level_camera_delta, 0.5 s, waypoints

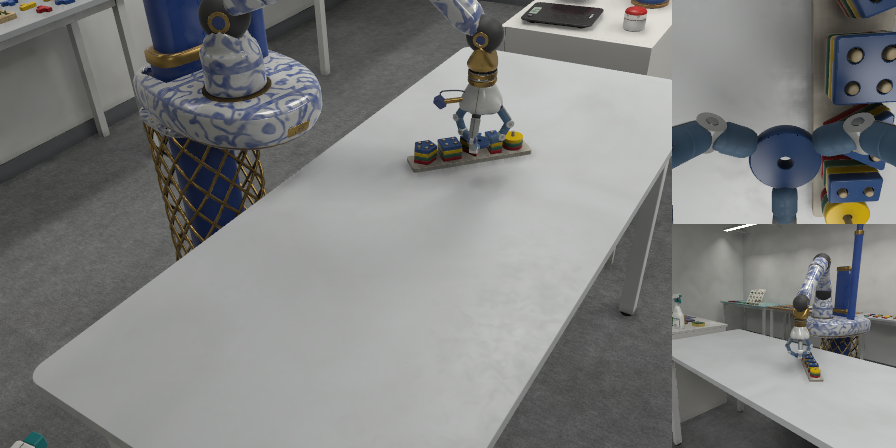R 257 771 1374, -1 100 0, 39 0 92, 40, tips 0 -27 131, 25 14 131, -24 15 131. Base. Camera 833, -4 57 82, 100 7 0

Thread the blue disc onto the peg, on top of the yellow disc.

R584500569500493500486t500506497i491495496m508495496 B500500500
